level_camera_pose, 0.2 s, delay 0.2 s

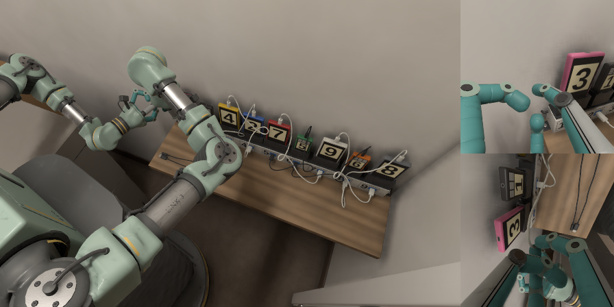R -210 697 547, 4 97 24, -72 19 -66, 13, tips 0 28 99, 7 1 141, -7 1 141. L -292 757 640, 67 8 74, 66 -53 -53, 10, tips 0 0 147, 16 -10 108, -17 -10 109. Base. Camera 1705, -4 88 48, 100 5 0
R448674387504597524428519434013t500500500i500500500m500500500 L427689410567508574566447447010t500500500i500500500m500500500 B500500500

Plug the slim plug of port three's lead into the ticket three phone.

R448665395519590539452543423000i490500495m510499495 Lt500501500i500500501
